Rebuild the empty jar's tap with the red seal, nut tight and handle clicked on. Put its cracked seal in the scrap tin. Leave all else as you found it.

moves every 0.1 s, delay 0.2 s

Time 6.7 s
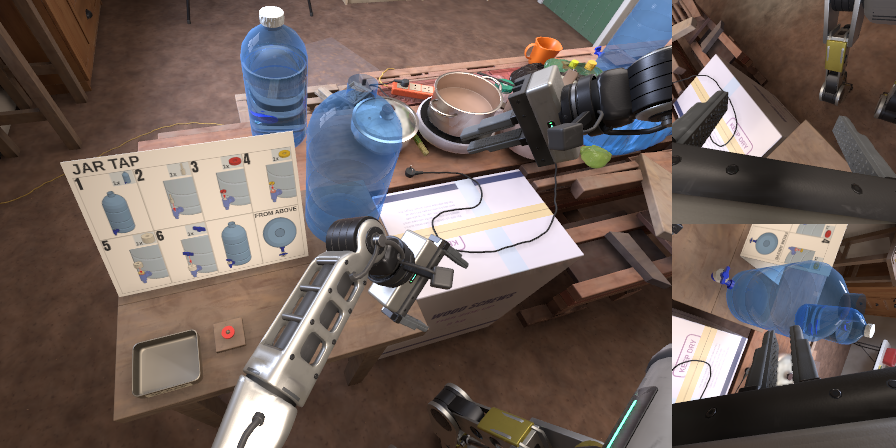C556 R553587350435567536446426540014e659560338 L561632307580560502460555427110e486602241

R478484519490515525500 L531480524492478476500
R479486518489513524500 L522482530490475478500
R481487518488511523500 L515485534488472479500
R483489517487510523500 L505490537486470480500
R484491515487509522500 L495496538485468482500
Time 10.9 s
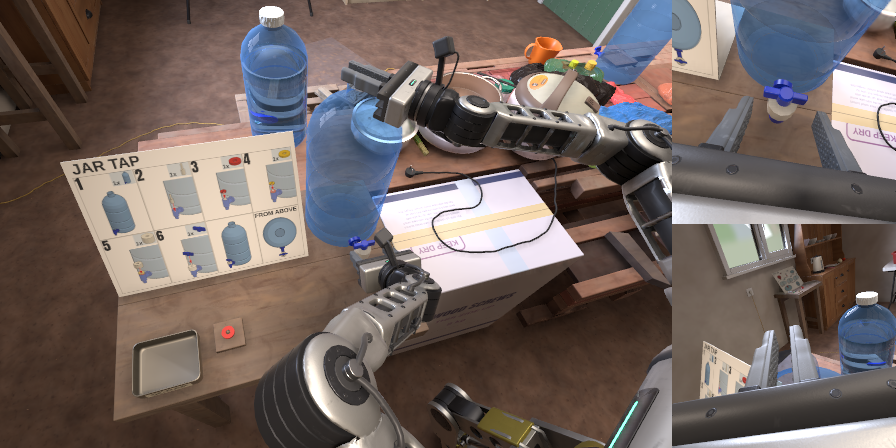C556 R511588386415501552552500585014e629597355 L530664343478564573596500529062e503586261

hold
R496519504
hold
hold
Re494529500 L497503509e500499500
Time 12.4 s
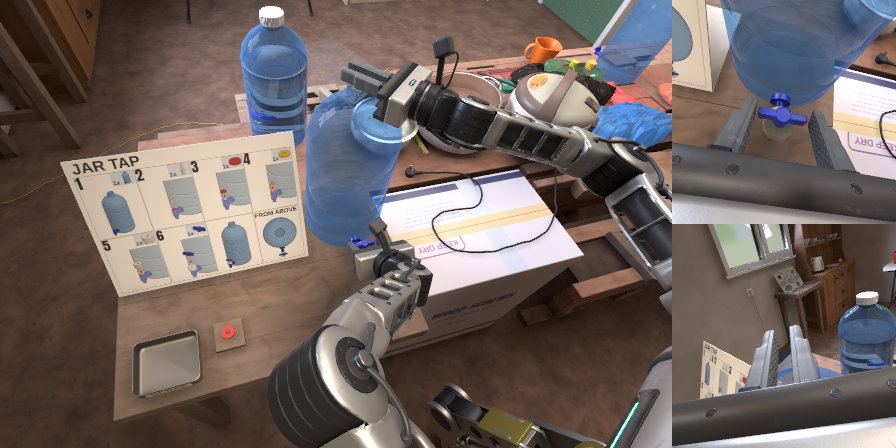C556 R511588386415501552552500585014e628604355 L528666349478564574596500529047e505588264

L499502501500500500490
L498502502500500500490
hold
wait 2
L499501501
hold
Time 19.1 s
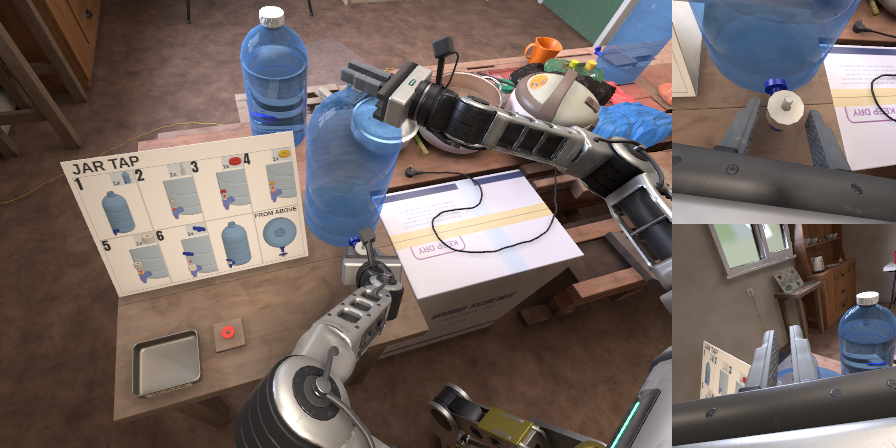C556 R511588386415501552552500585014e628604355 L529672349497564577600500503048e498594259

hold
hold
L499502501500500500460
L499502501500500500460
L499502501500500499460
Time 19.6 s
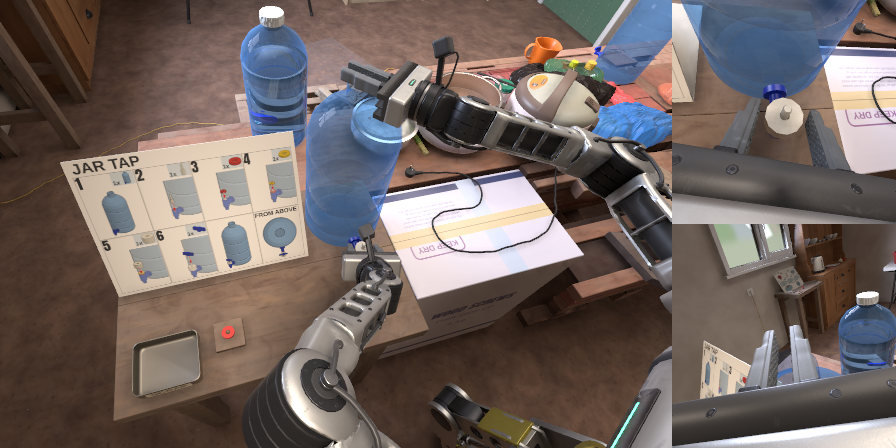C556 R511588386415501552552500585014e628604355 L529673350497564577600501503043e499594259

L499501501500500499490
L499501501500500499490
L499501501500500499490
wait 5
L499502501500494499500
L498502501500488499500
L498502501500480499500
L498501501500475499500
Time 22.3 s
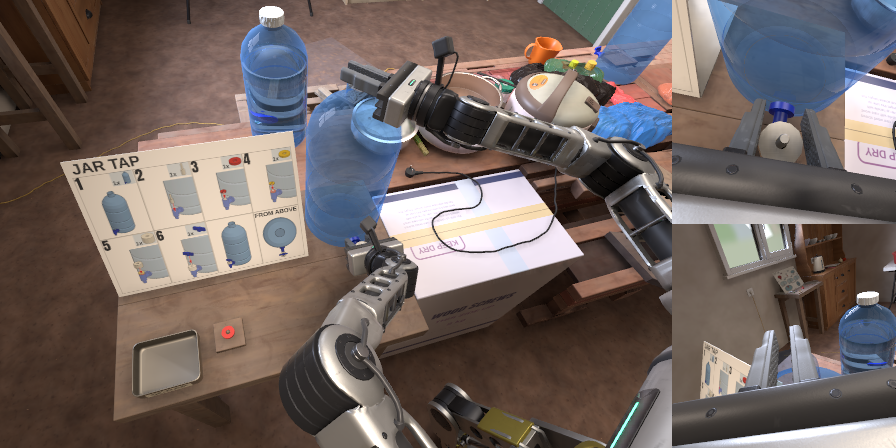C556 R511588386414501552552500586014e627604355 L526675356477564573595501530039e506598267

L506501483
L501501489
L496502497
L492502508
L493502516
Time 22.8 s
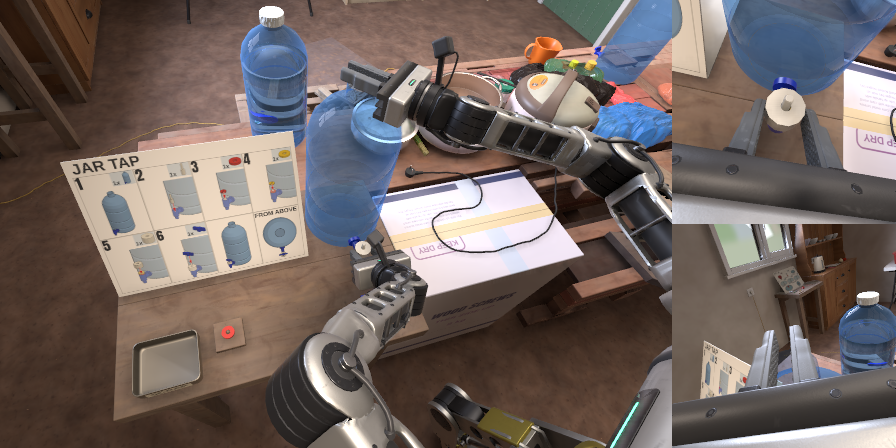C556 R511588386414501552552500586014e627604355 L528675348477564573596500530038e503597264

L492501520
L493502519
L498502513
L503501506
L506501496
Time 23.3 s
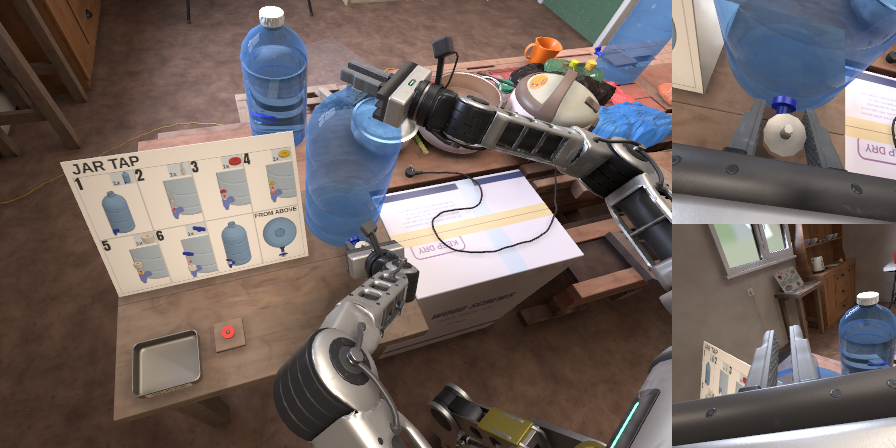C556 R511588386415501552552500585014e627604355 L526675356477564573595500530038e506598267

L506501487
L507501483
L507501483
L502502489
L496502497
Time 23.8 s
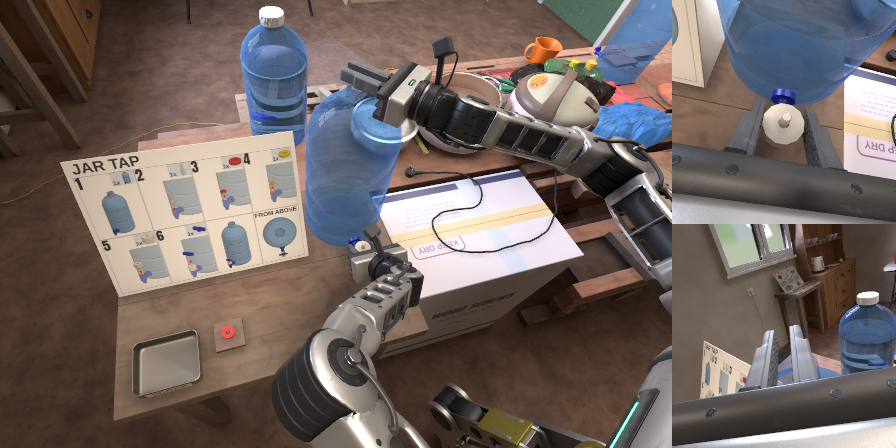C556 R511588386414501552552500586014e627604355 L528675350477564573595500530039e504597265

L493502507
L493501516
L492501520
L493502519
L498502514
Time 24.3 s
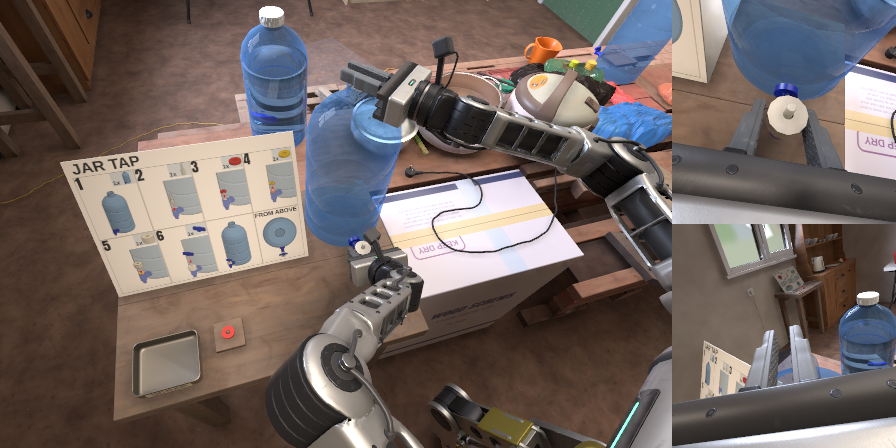C556 R511588386414501552552500586014e627604355 L527675352478564573596500529039e504597265

L503501506
L506501495
L507501487
L508501483
L506502483
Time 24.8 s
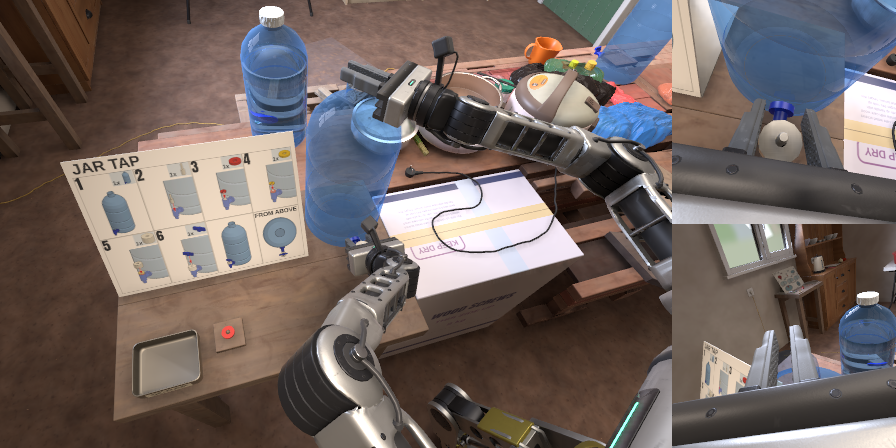C556 R511588386414501552552500586014e627604355 L527674354477564573595501530039e505598266

L501502489
L496502497e497497497
L493501507e502496501
L493501516
L491501520
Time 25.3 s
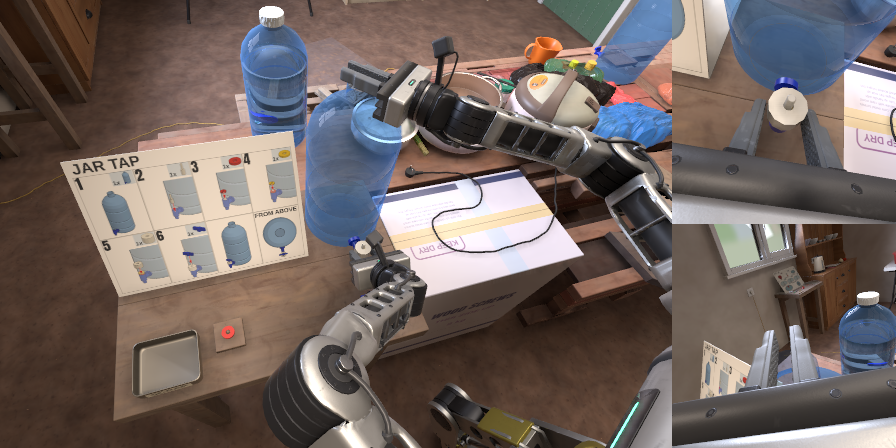C556 R511588386414501552552500586014e627604355 L528674348478564573596500529039e503596264

L492502519
L498502514
L503502506
L506502495
L507502486
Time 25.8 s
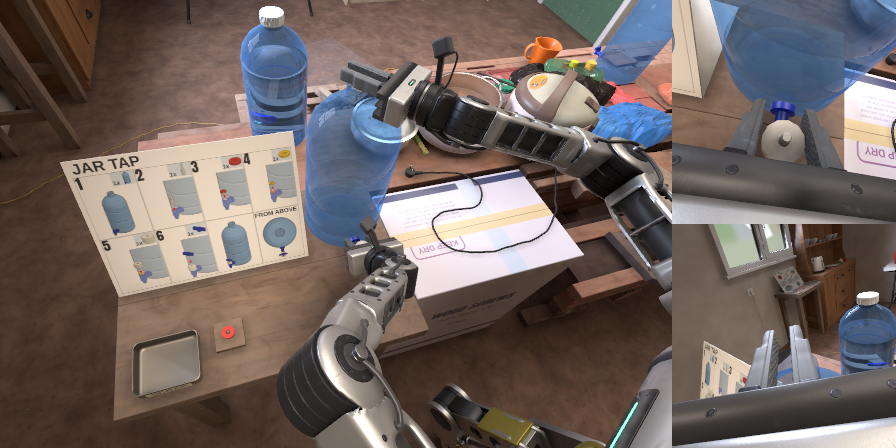C556 R511588386414501552552500586014e627604355 L526674356477564573596500530038e507597267

L506502482
L505502483
L503501490
hold
hold
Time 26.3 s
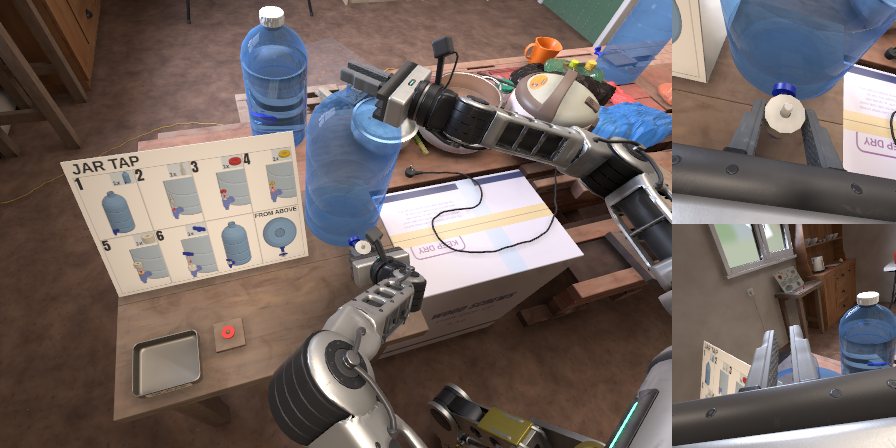C556 R511588386414501552552500586014e627604355 L529674348477564573595500530039e503596264

hold
L497502502
L494502504
L492502509
L493502515
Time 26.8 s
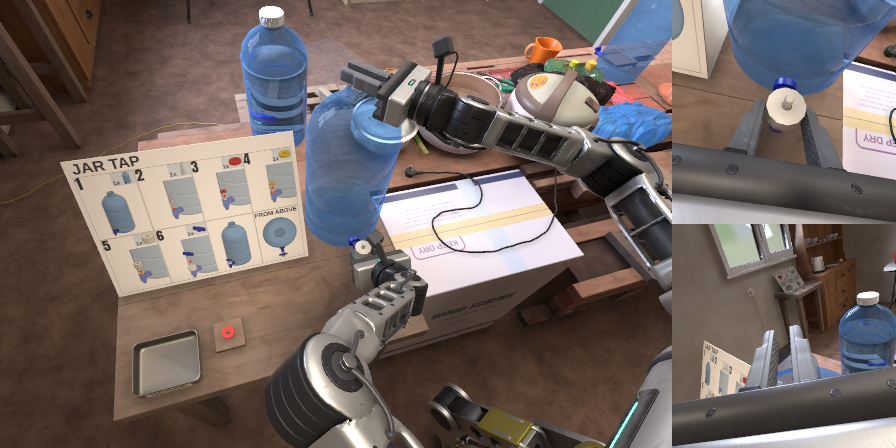C556 R511588386414501552552500586014e627604355 L528674349477564573596500530038e503596264

L492502519
L493502518e504506504
L498502512e502507502
L503501505e500508501
L506501495
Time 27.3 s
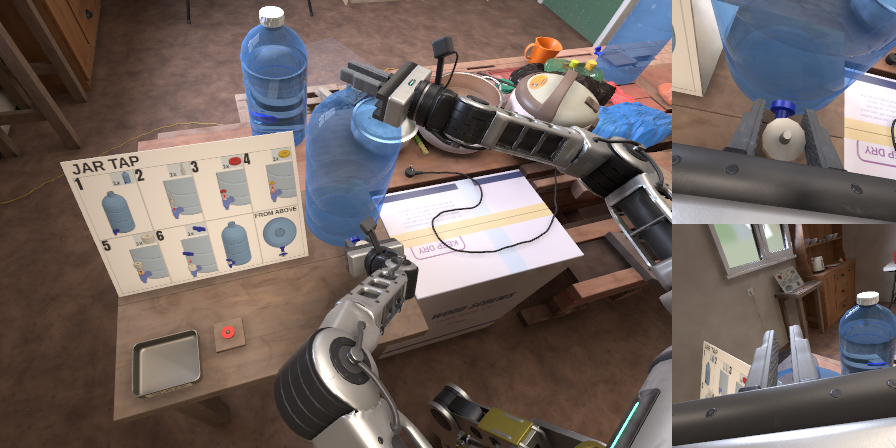C556 R511588386415501552552500585014e627604355 L526674356477564573595500530038e505599266

L506501487
L507502483
L506502483
L501502489
L496502497
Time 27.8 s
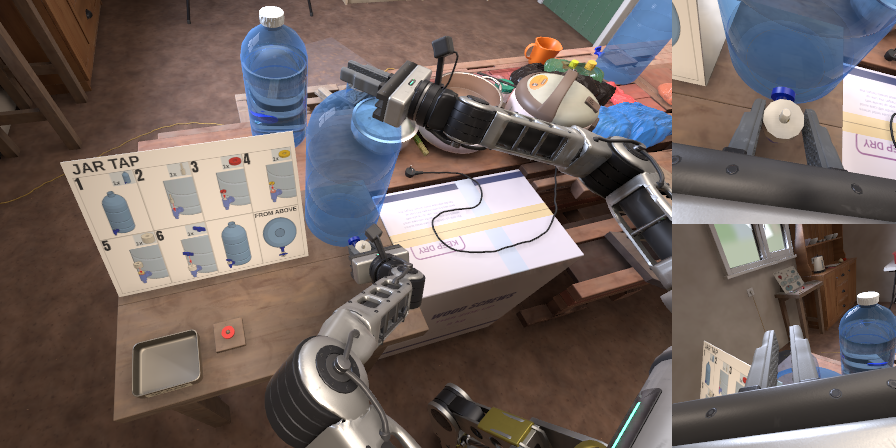C556 R511588386414501552552500586014e628604355 L528674349477564573595500530039e502599264

L492502507
L493502516
L492502520
L492502519
L497501513
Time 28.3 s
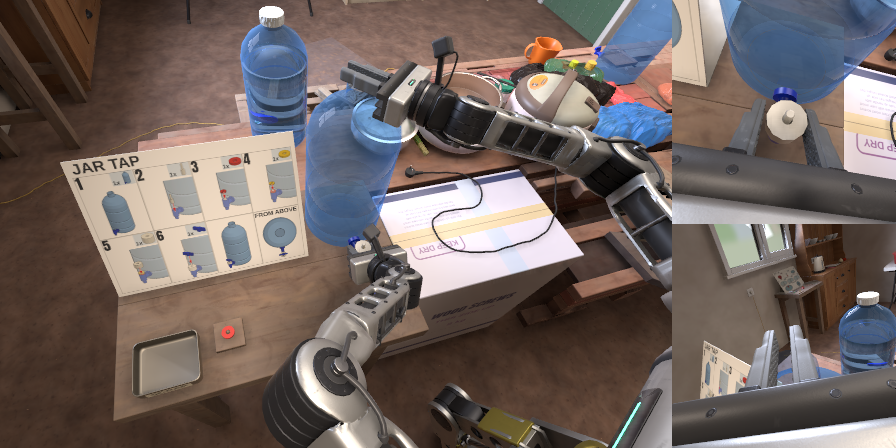C556 R511588386414501552552500586014e627604355 L526674353478564573596500529039e503599264

L503501506
L506501496
L506502487
L507502483
L506502483
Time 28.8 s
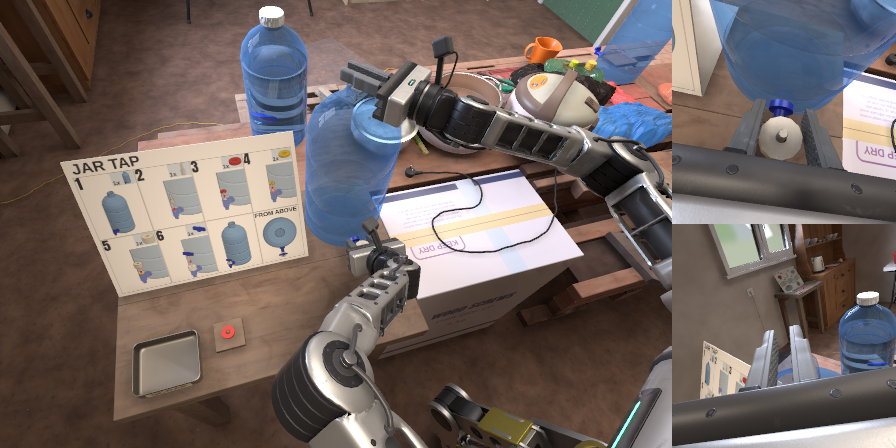C556 R511588386414501552552500586014e627604355 L527674353477564573595500530039e504599265

L501502489
L496502497
L492501507
L493501516
L492501520
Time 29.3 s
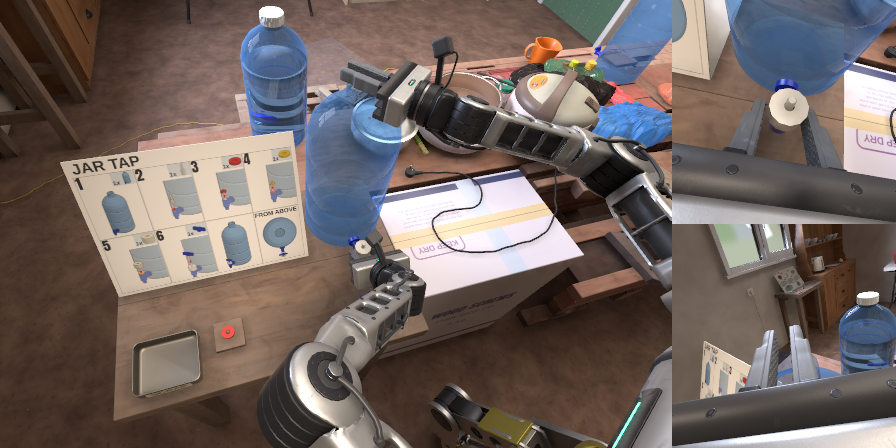C556 R511588386414501552552500586014e627604355 L528674349478564573596500529039e501599263

L493502519
L498502514
L503502506
L506501495
L506501487
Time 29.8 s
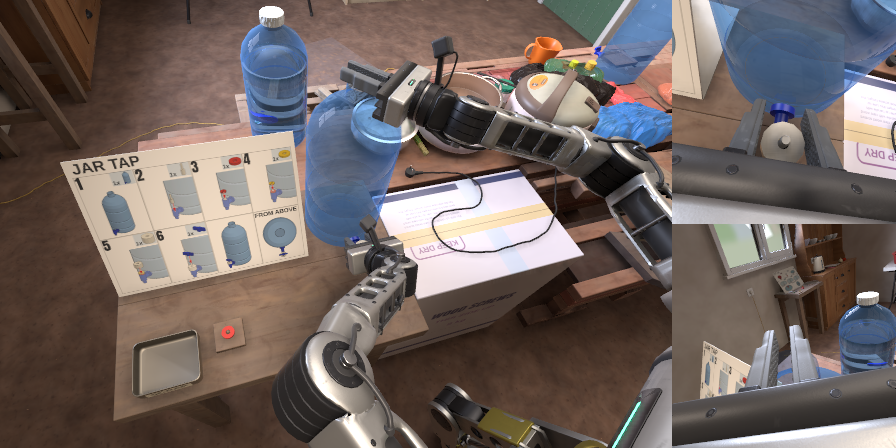C556 R511588386415501552552500585014e627604355 L526674356477564573595500530039e505600266

L507501483
L506502483e495495495
L501502489
L496502497
L493501508
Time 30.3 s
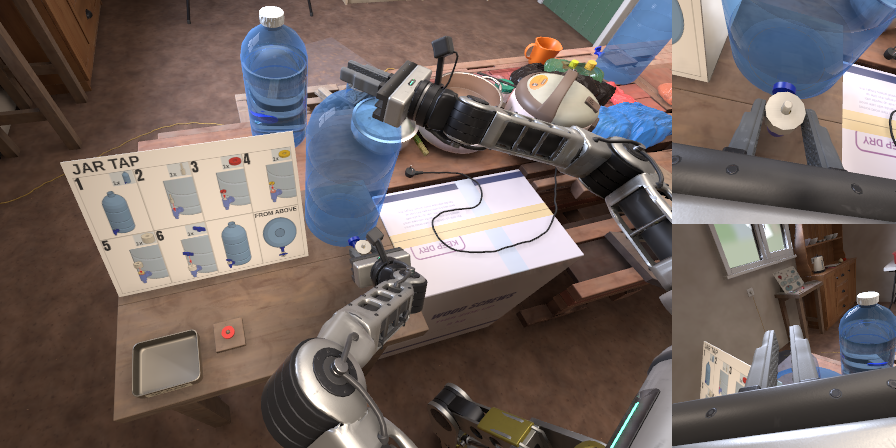C556 R511588386414501552552500586014e627604355 L529674348477564573596500530038e502598263

L493501516
L492501520
L492501519
L498502513
L503502506
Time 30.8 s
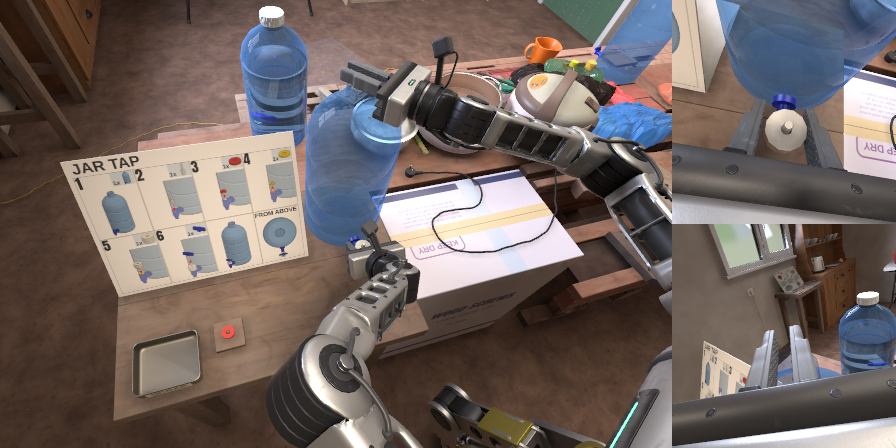C556 R511588386415501552552500585014e627604355 L526673355478564573596500529039e504599265

L506502496
L506502487
L507502482
L505501483
L503501490
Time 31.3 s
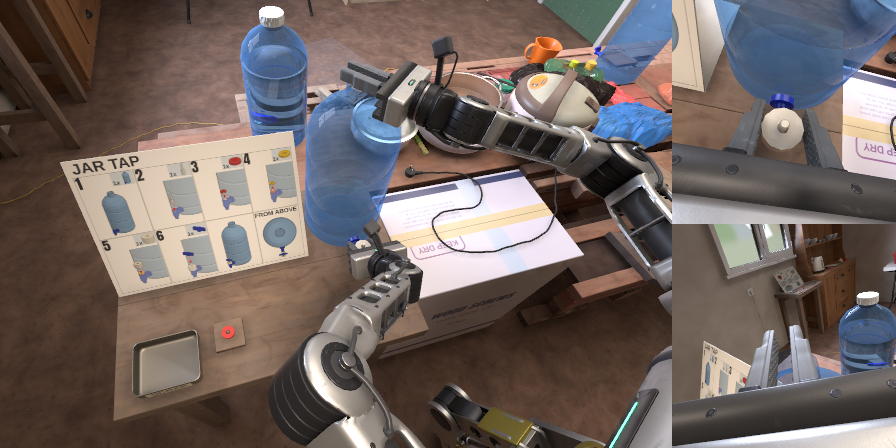C556 R511588386414501552552500586014e627604355 L528674351477564573595500530039e503599264

hold
L500502501
hold
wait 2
L499499503499500500506
L498497504499499500500
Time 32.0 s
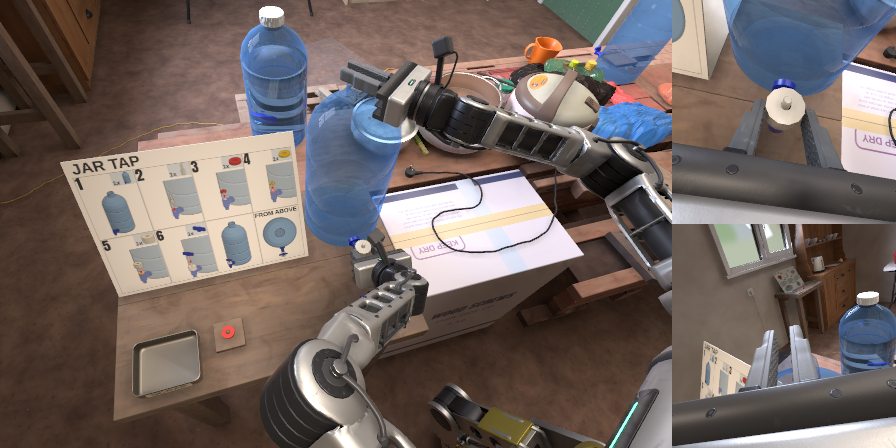C556 R511588386414501552552500586014e627604355 L529673348477564573595500530038e502598263

L496496505
L496497504500499499500
hold
L499501502500500500460
L499502502500500500460
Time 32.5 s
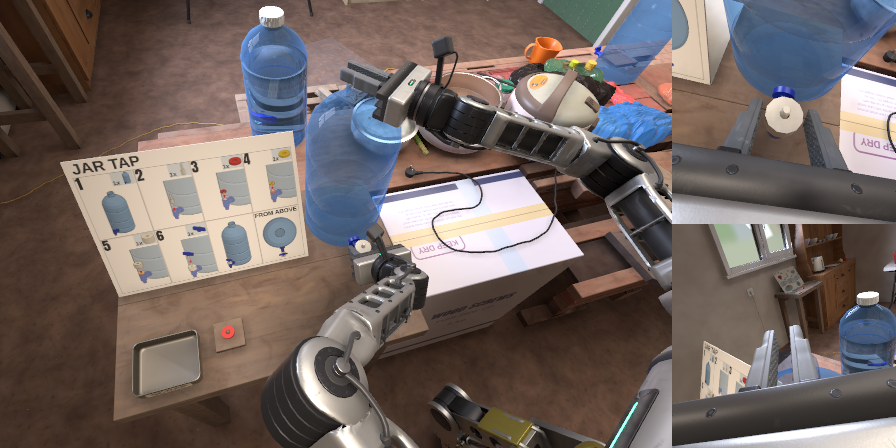C556 R511588386414501552552500586014e627604355 L528671349476564573595500531044e502597263

L499502501500500500464
hold
L499502501499499500500
L499501501500496500500
L499501501500492500500
L498500501500487500500
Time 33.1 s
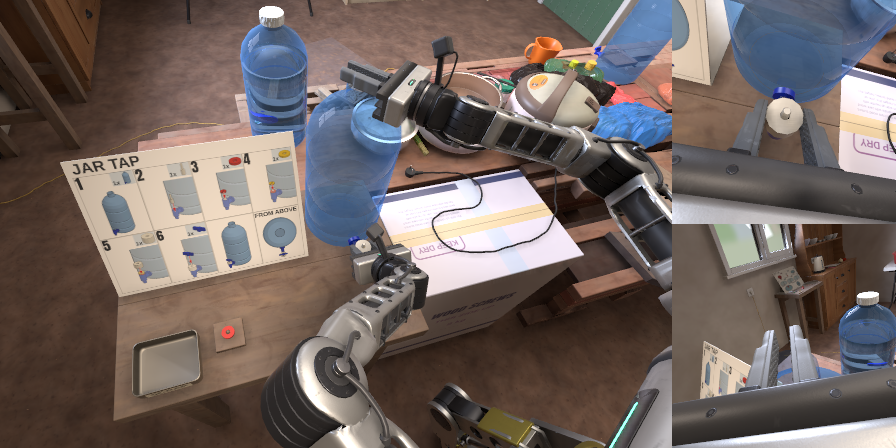C556 R511588386415501552552500585014e627604355 L528671350475564572595500532034e503597264

L498499501500484500500
L498498501500486500500
L499498501500490500500
L499498501500495500500
hold
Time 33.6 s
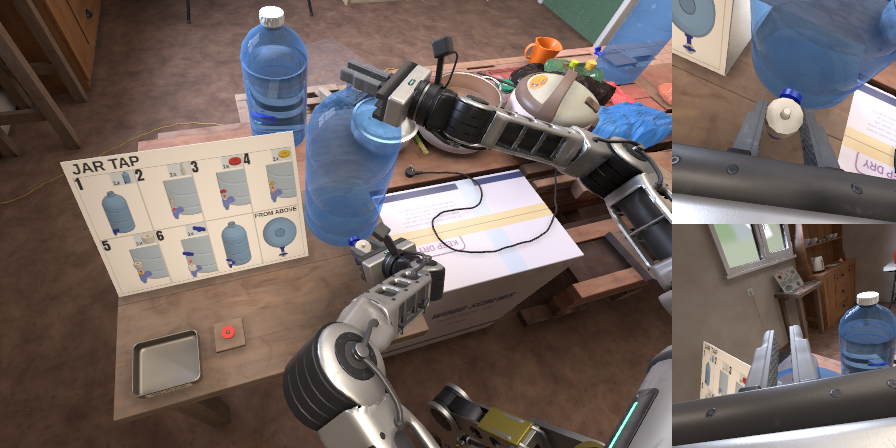C556 R511588386415501552552500585014e627604355 L527671349459564565584500554034e508599269

hold
L499498501500500500510
hold
L500502500
hold
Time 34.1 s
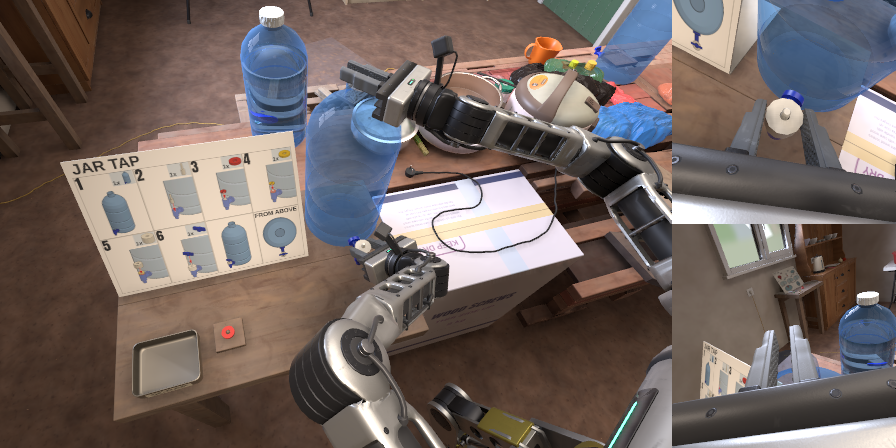C556 R511588386415501552552500585014e627604355 L527670350457564564583500556044e509598269

L500504501499503500500
L500504501499509500500
L500503502500515500500
L500503502500520500500
L500503502500522499500e483493485
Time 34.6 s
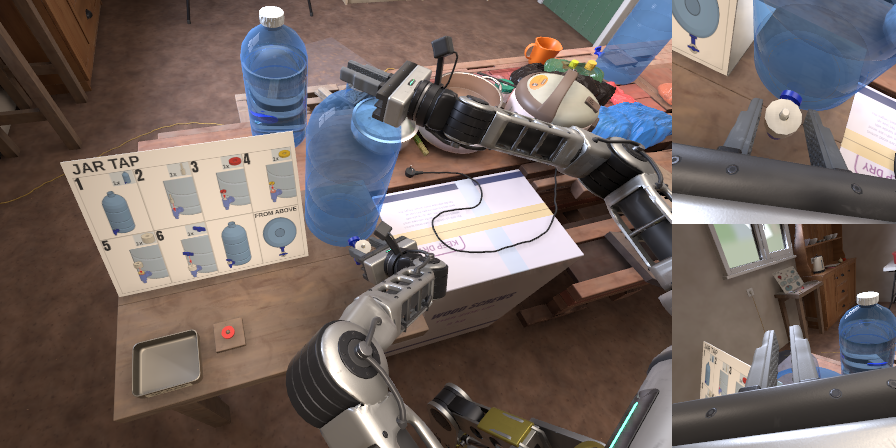C556 R511588386415501552552500585014e627604355 L528670349463564567588500548044e506598266

L500503501500522499500
L500503501500519500500
L500503501499514500500
L500502502499508500500
hold
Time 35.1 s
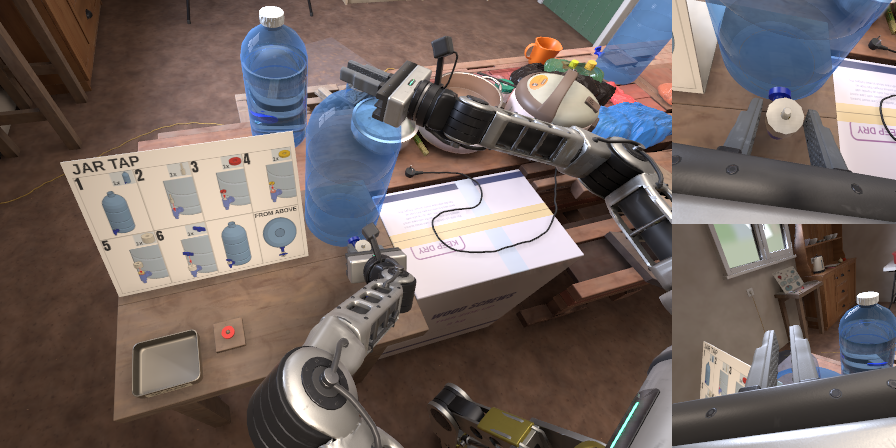C556 R511588386415501552552500585014e627604355 L528671350491564576599500512044e499595259

L499502501500500499460
L499502501500500499460
L499502501500500500460
L499502502500500500490
L499502502500496500490
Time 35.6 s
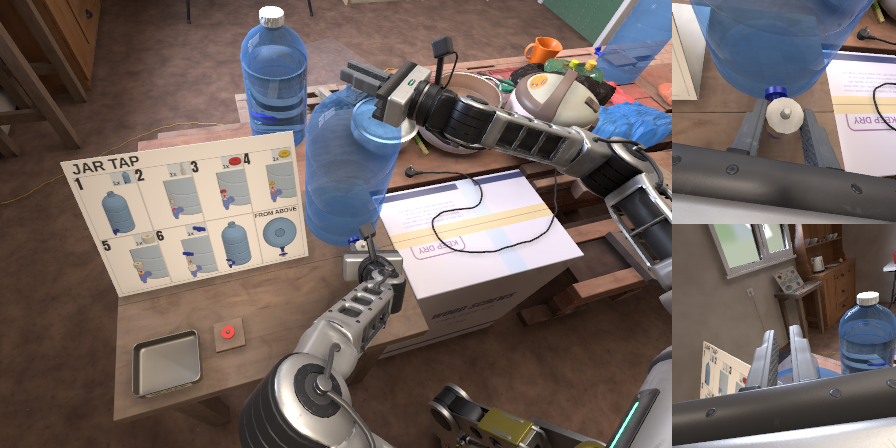C556 R511588386415501552552500585014e627604355 L528671350494564576600500507035e498595259

L499502502499490500490
L498502502499482500500
L498502502500474500500
L497502502500469500500
L497502502500467500500
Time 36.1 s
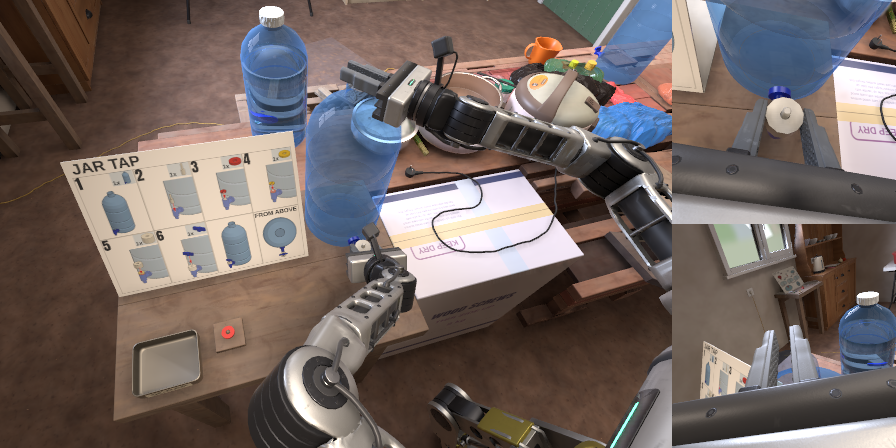C556 R511588386415501552552500585014e627604355 L528671349479564573596500528035e503597264

L498502501500471500500
L498502501500479500500
L499501501500487500500
L499499502
L499498502
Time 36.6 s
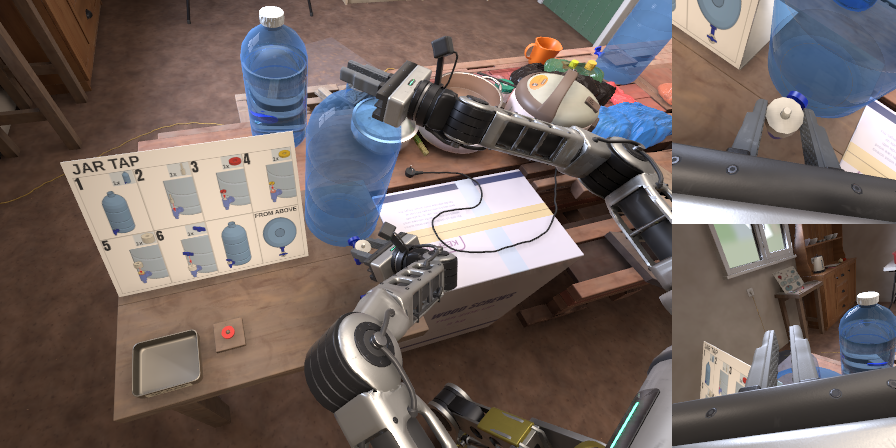C556 R511588386414501552552500586014e627604355 L527671349446564554571500571035e514602273

hold
hold
L499498502500500500510
L499498502500500500509
hold
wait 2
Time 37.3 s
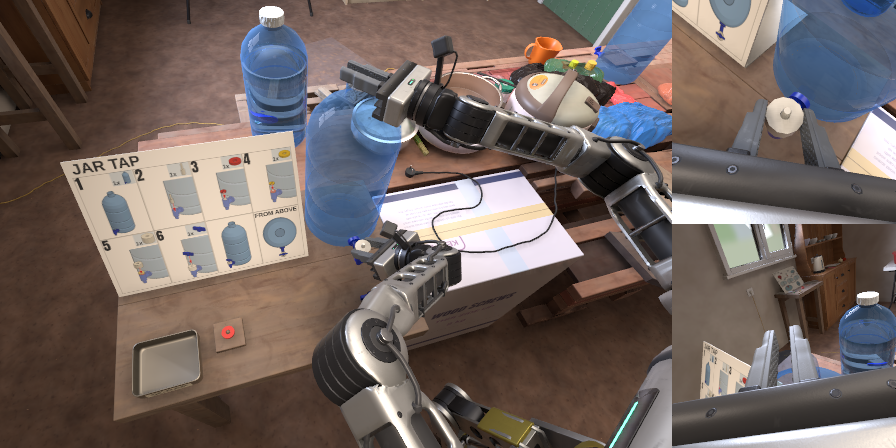C556 R510588386415501552552500585014e627604355 L527671349445565552569500572035e514602273

hold
L500504501500503500500
L500504501500509500500
L500503501500515500500
L500503501499520499500e481490487
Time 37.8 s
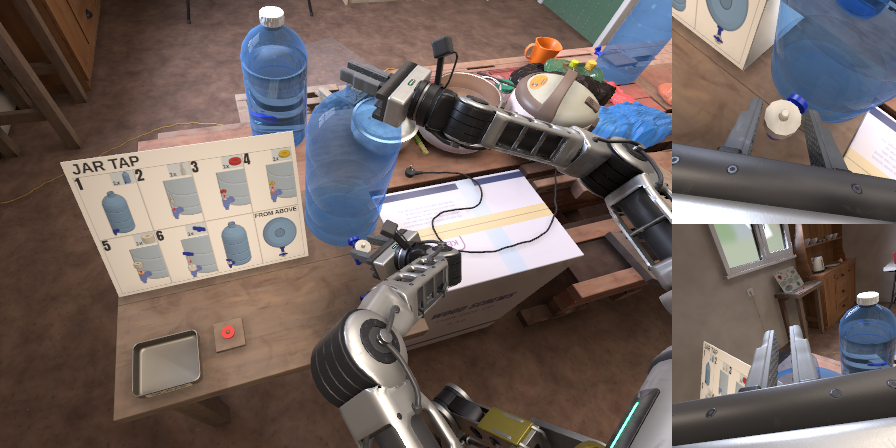C556 R511588386415501552552500585014e627604355 L527670349448564556573500568044e513601272

L500503502499523499500
L500504502500523500500
L500504502500519500500
L500503502499513500500
L500502501500507500500
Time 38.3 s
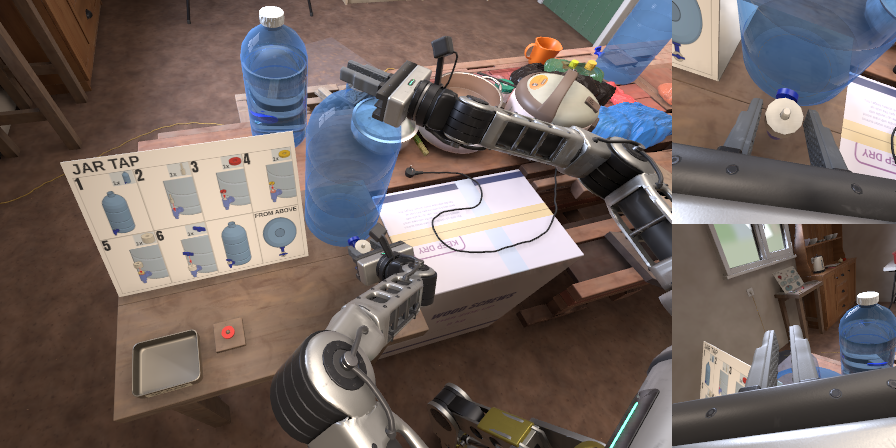C556 R511588386415501552552500585014e627604355 L528671349473564572594500535044e503597264

L499502501500503500500
L499502501499501499460
L499501502500500499460
L499501502500500500460
L499501502500500500490
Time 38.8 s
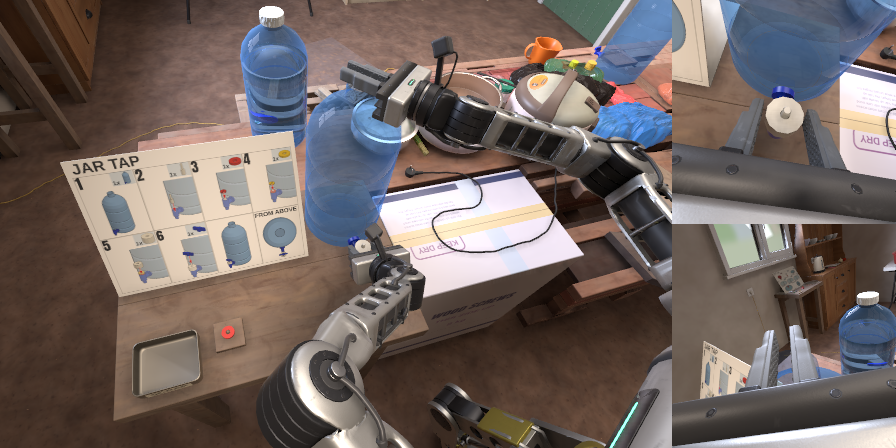C556 R511588386415501552552500585014e627604355 L528671349479564574596500528034e501597262

L499501502500496500490
L499501502500490500490
L498501502500482500500
L497501502500474500500
L497501502500469500500
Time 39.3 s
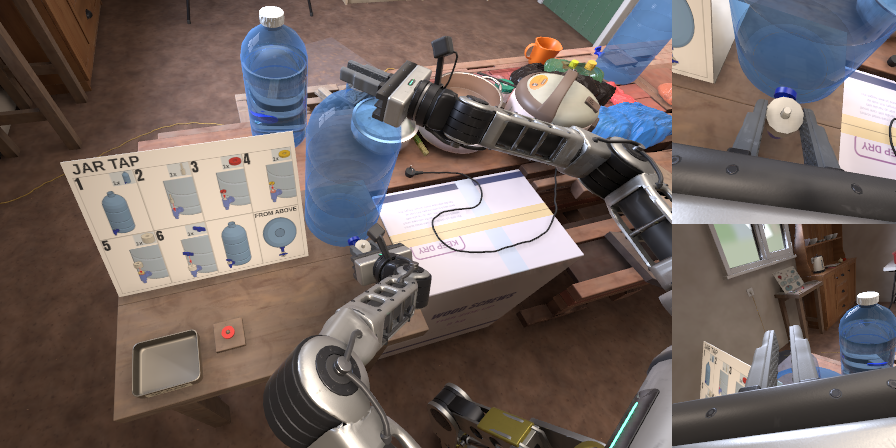C556 R511588386415501552552500585014e627604355 L528671349468564569591500542034e505598266

L497501502500467500500e533511521
L498502501500471500500
L498502501500478500500
L499501501500487500500
L499498501500495500500
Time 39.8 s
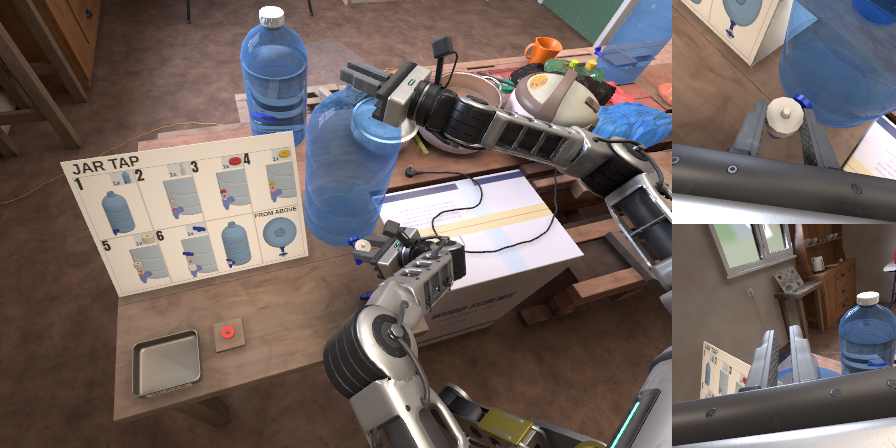C556 R510588386414501552552500586014e627604355 L527671349437565543556500583034e520604276

L499498502
L499500502500500500500
hold
L499502501
hold
L499497501
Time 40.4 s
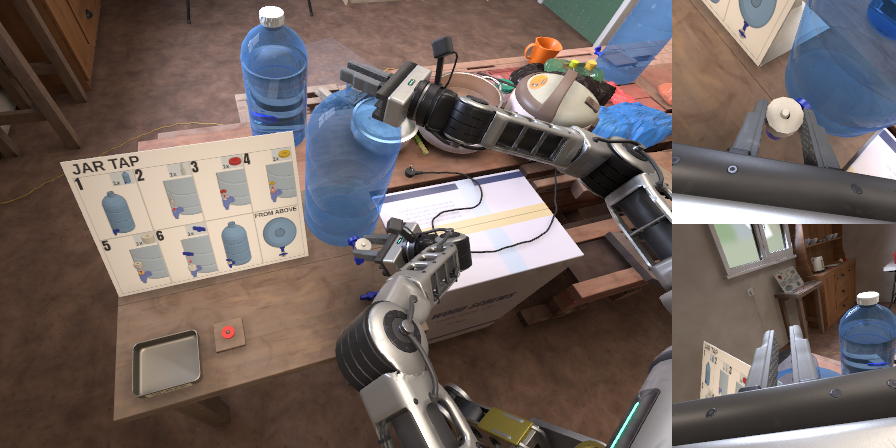C556 R510588386414501552552500586014e627604355 L527670349435564540553500585034e521604277

L499490502
L499484501
L499483500
L495487494
L488494484
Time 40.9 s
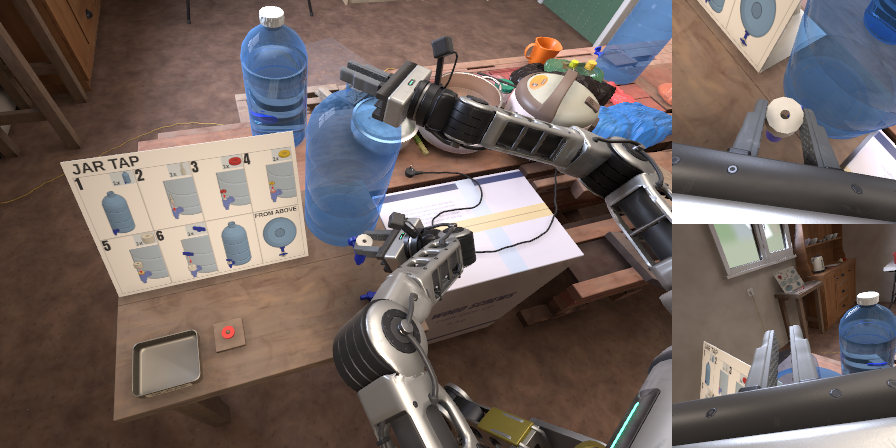C556 R510588386414501552552500586014e627604355 L527663349435564540553500585034e520600276

L484502477500502500500e475489485
L482511474500506500500e472492482
L484519475499511500500
L486525478499515500500
L487529480500517500500
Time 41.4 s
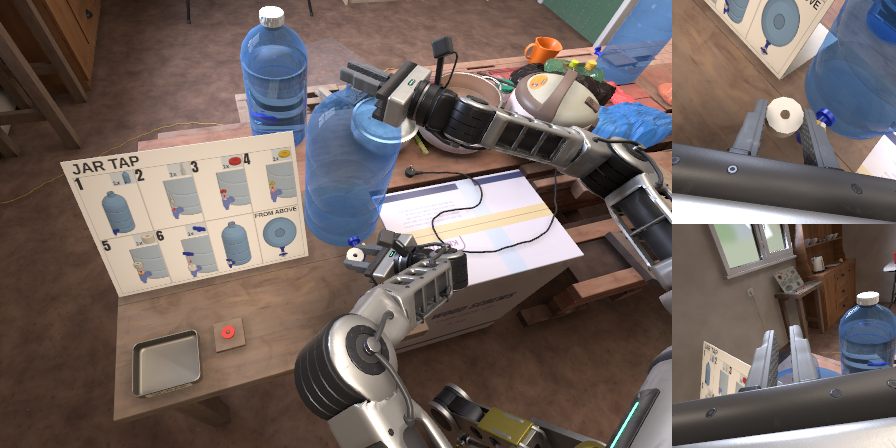C556 R510588386414501552552500586014e627604355 L520665336439564547561500579034e507596267

L487530481500518499500
L489530482499516499500e476513476
L491529484499514500500e476522474
L493527489499511500500e481528476
L495524495e490527485
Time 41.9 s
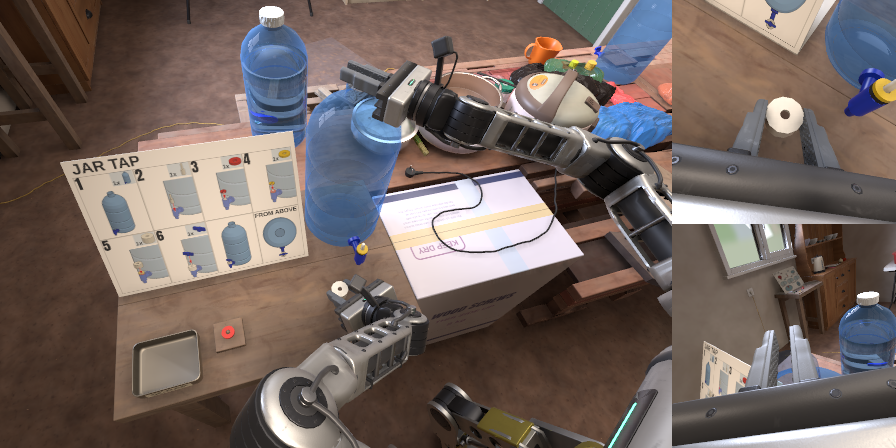C556 R510588386414501552552500586014e627605355 L514681325456564563582500557034e493603253

L498520500500501500500e499517497
L499514502e502510501
L500509501e501507500
Le501502501
L499503501500500500514
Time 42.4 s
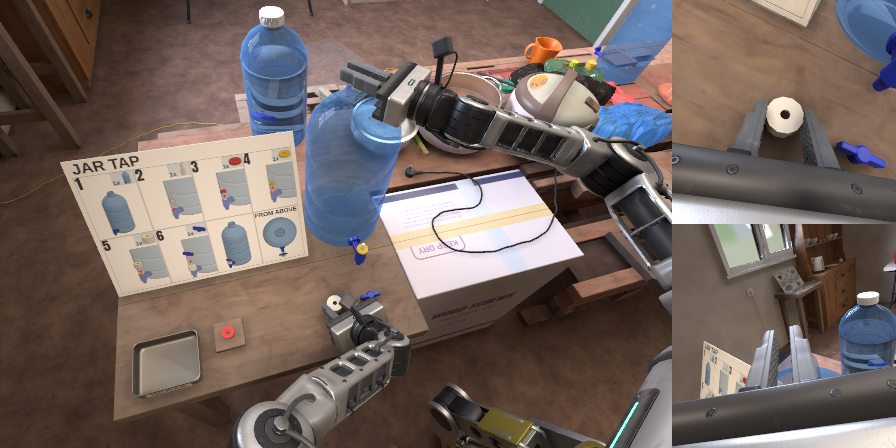C556 R510588386414501552552500586014e627604355 L513689323459564565585500553034e491612250

hold
hold
hold
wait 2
L500492503
L501481504499502500500
